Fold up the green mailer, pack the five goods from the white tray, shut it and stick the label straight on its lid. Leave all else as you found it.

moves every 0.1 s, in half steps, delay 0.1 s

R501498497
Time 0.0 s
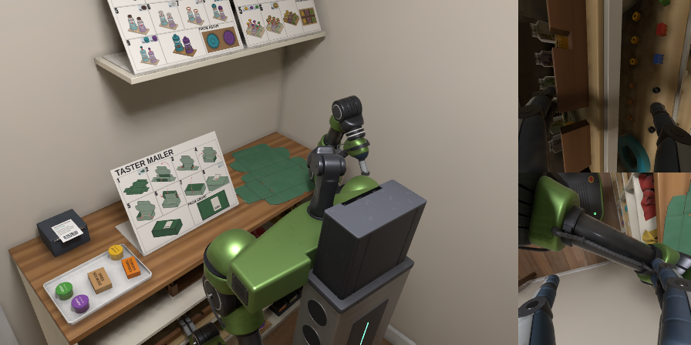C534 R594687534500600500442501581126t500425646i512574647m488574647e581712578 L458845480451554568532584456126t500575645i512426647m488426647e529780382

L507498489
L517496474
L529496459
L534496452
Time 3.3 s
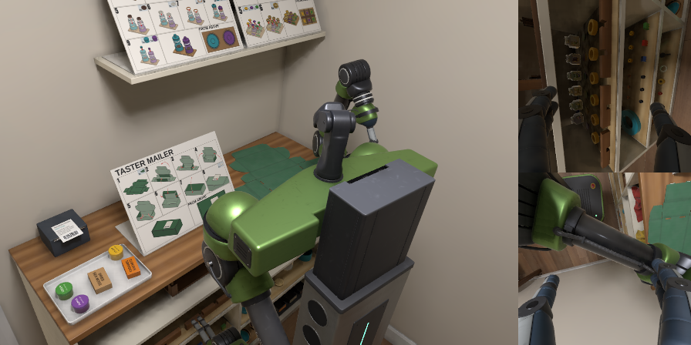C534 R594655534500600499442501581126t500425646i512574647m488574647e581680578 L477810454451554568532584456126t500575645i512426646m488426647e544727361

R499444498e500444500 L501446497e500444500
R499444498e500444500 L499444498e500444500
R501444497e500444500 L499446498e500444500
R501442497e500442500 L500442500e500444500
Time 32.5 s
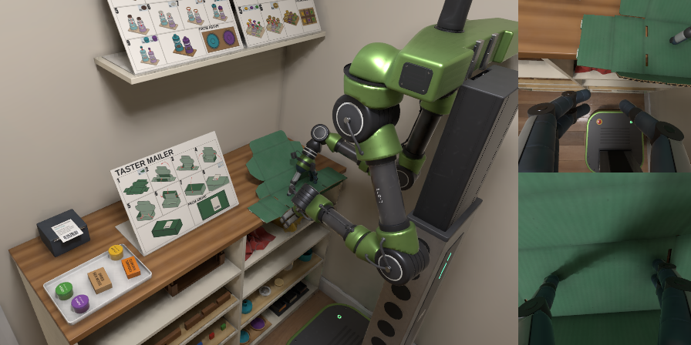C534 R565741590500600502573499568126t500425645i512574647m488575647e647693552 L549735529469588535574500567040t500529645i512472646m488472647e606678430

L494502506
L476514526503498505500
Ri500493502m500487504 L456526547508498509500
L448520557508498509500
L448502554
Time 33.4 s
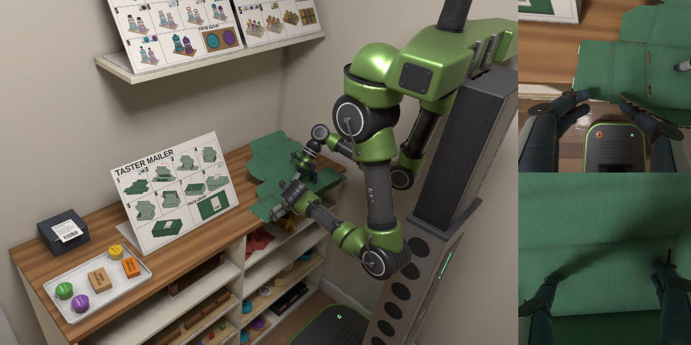C534 R565741590500600502573499568126t500424645i512574647m488574646e647693552 L539736540465586538574501567040t500529645i512472646m488472647e598685440

L512484574470500473500
Rm500487504 L530488570465500469500
L548496557463500466500
Rt500507503 L557502545464500468500t500502501
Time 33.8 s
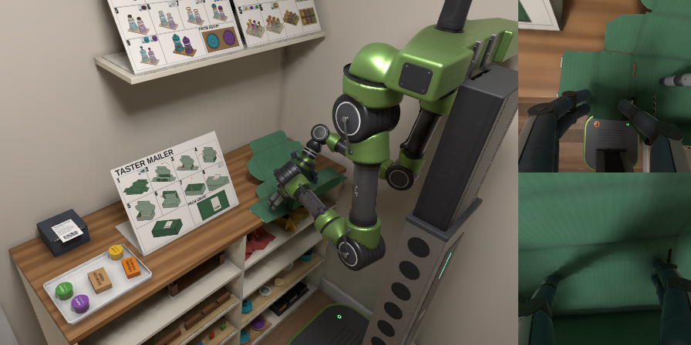C534 R565741590500600501573499568126t500425645i512574646m488574646e648693552 L540734553478595523574501567039t500528645i512472646m488472647e582692457

L559510528474500476500
L555516514
Rt500508503m500487504 L549518501
L543518493
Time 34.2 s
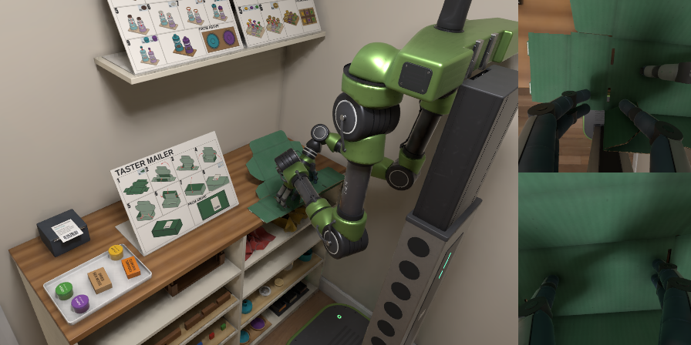C534 R565741590500600501573499568126t500424645i512574646m488574646e648693552 L550735557490599510574501567040t500529646i512472646m488472647e578692462

L530514492
Rm500486504 L512506497
Rt500508504 L485488509
Rm500486505 L457470518
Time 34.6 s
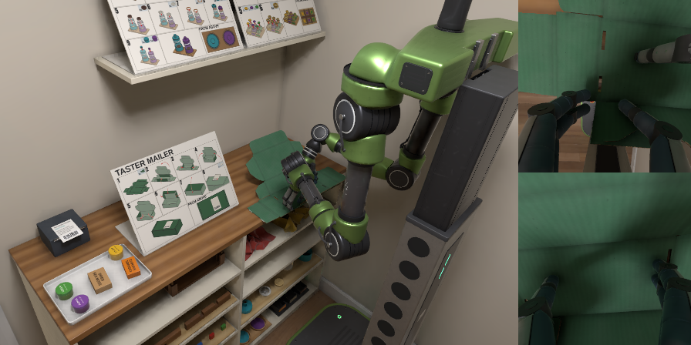C534 R565741590500600501573499568126t500425645i512574646m488574646e648693552 L554737556490599510574501567039t500528646i512472646m488472647e579692460

L425456519t500501500
L401450510
L388456492507500508500
Rt500508503 L388462476514500515500
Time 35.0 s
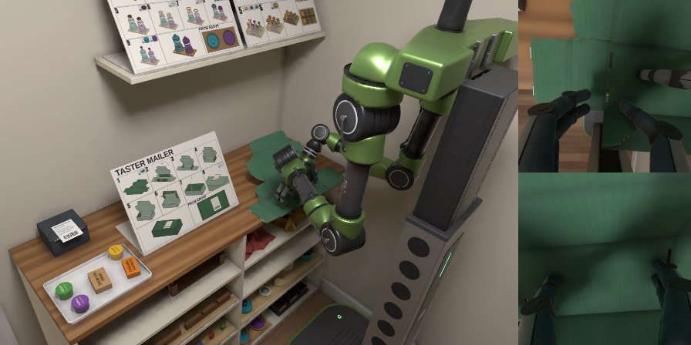C534 R565741590500600501573500568126t500425646i512574646m488574646e648693552 L545731558491599510574500567040t500530646i512472646m488472647e576693466

L417476475514500515500t500499500
L455486483
Rt500508502i500494503
R505526497
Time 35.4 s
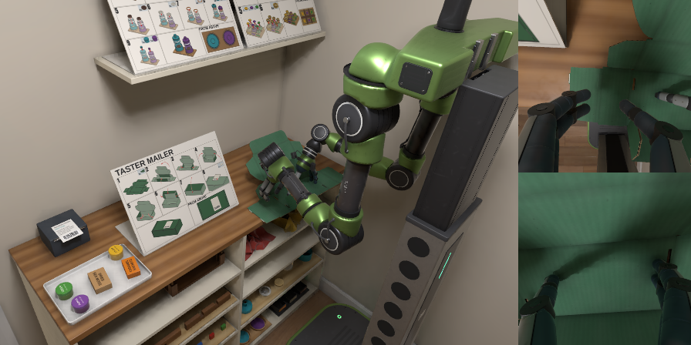C534 R565741590500600501573500568126t500425646i512574646m488574646e648693552 L530727555485597517574500567040t500529646i512472646m488472647e576693468

hold
Rm500485505
L499502503
L481504518499500498500
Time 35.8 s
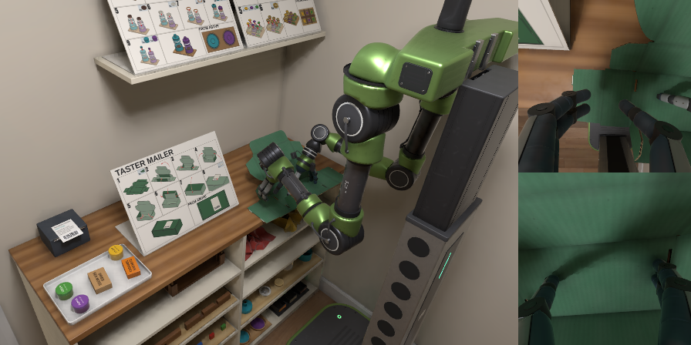C534 R565741590500600501573499568126t500425645i512574647m488575646e648693552 L530726555484597517574501567039t500529646i512472646m488472647e576693467

L456506540495500496500
Ri500493502 L434506558493500492500
L423506567490500492500
L421506570492500491500
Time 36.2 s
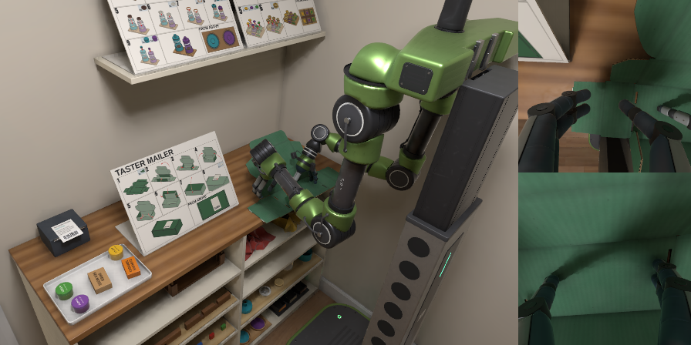C534 R565741590500600501573499568126t500425645i512574647m488574646e648693552 L521727562487598514574500567039t500529646i512472646m488472647e568692478

L421508570493500492500
Rm500484505 L429516565493500492500
L440528556491500493500
Rt500508504 L467540534492500495500
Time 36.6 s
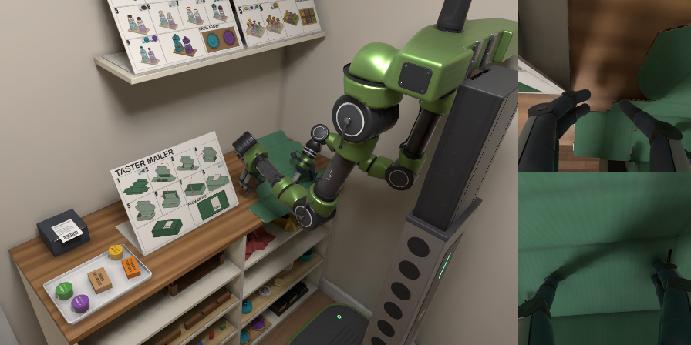C534 R565741590500600501573499568126t500425645i512574646m488574646e648693552 L511729572491599510574500567039t500529646i512472646m488472647e559690488

L494548510496500498500
L529528478504500502500
L556498453510500508500
L573474450514500512500
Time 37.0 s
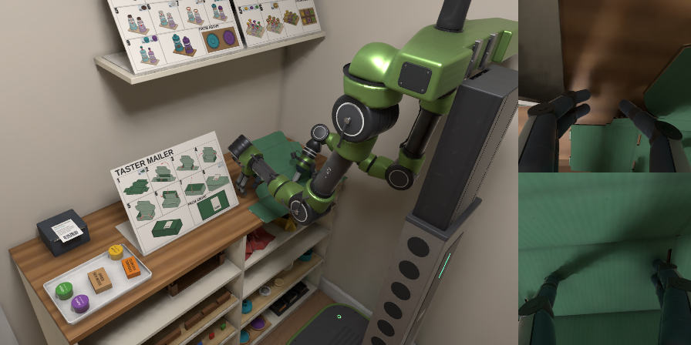C534 R565741590500600501573499568126t500425646i512574647m488574647e648693552 L511734572491599510574500567038t500527646i512472646m488472647e558689489

L583470460514500512500t500502500
L589484482515502514500
L589498505515502517500t500507501
L580510525514502515500
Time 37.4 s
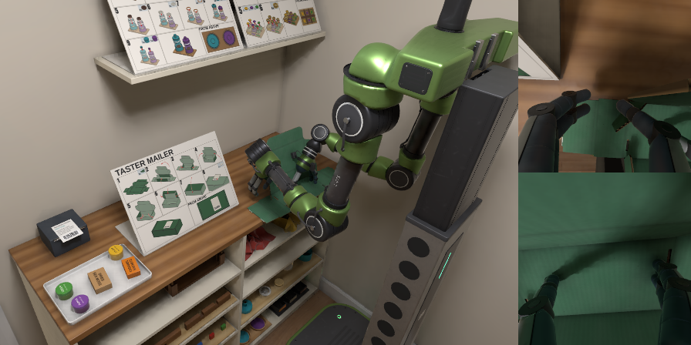C534 R565741590500600501573499568126t500425646i512574647m488574647e647693552 L522730568485597518574499567037t500526645i512472646m488472647e567692480

L565522538513500513500t500506501
Rt500509503 L545526548511500510500
Rm500484505 L529528548
L516528542
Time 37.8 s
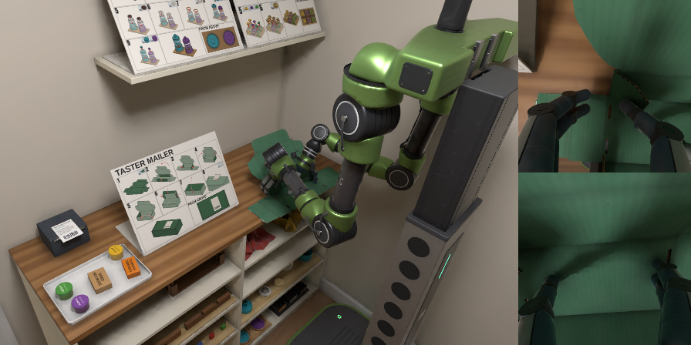C534 R565741590500600501573499568126t500425646i512574647m488574647e647693552 L532733573478594524574500567041t500530646i512472646m488472647e572693474

L505528536
Rt500508503 L501520525t500501500
Lt500501500
L503490493t500501500
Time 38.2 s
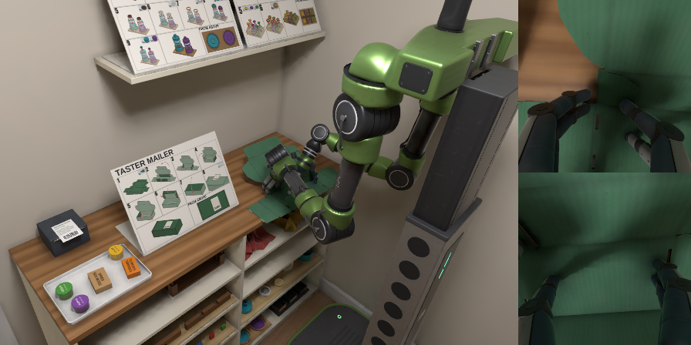C534 R565741590500600501573499568126t500425645i512574647m488574647e647693552 L533737579477594525574500567040t500530645i512472646m488472647e571693477

L505464474
L497442448496500498500
Rm500483505 L485432428491500493500
L464446419497500499500t500499500
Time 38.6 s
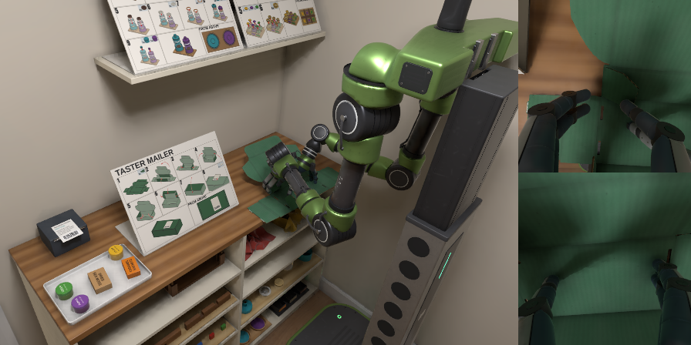C534 R565741590500600501573499568126t500425645i512574647m488574647e647693552 L533731574478594524574500567041t500531645i512472646m488472647e572693474

L447468418507500508500
Rt500509503 L455488417511502519500t500498500
Ri500494503 L479500415508502530500
L502506413505502536500
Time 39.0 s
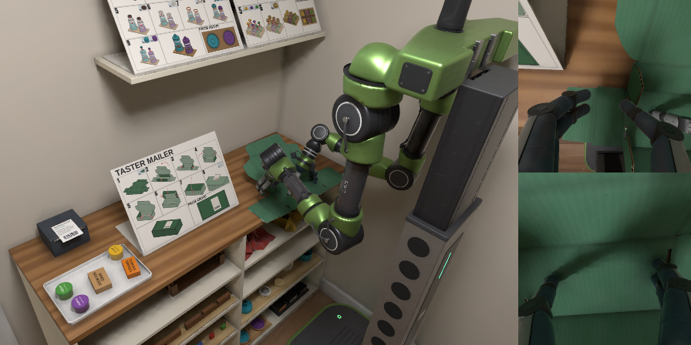C534 R565741590500600501573499568126t500425645i512574647m488574646e647693552 L526726559472592528575503566040t500529645i512472646m488472647e579693464

L515508412503502540500
L520510412502504543500
L520510412502504543500
Ri500494502 L516516421498504540500
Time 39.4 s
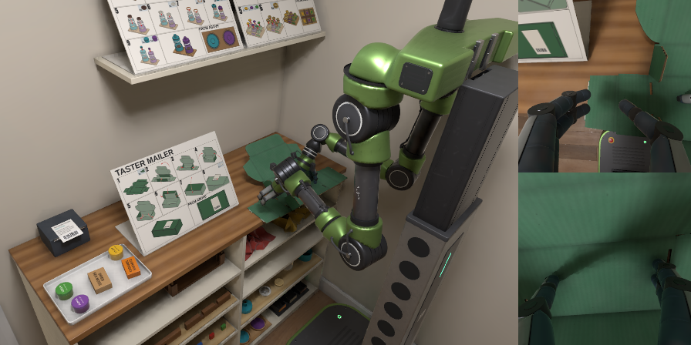C534 R565741590500600501573499568126t500425645i512574647m488574647e647693552 L528727545452582530573518565040t500529645i512472646m488472647e591688446

L511522433496506540500
L508528444493506539500
L504532449493508539500
L505534450492508537500
